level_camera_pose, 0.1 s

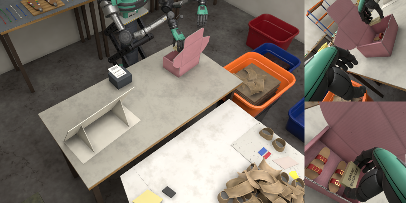R 184 1193 1510, -14 98 -13, 70 1 -72, 55, tips 15 13 124, 21 83 125, 4 82 126, -12 78 122, -27 80 109. L 353 1178 1762, -3 94 -34, 10 34 94, 52, tips 15 -13 124, 21 -80 126, 4 -80 125, -12 -81 121, -27 -82 109. Base. Camera 1341, 1 76 65, 100 -1 0
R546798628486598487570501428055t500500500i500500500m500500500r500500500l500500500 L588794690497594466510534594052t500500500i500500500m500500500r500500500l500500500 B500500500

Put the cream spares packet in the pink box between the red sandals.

R554801625486598487570501428040t500511499i500496500m500491499 L588795690497594466510534594052
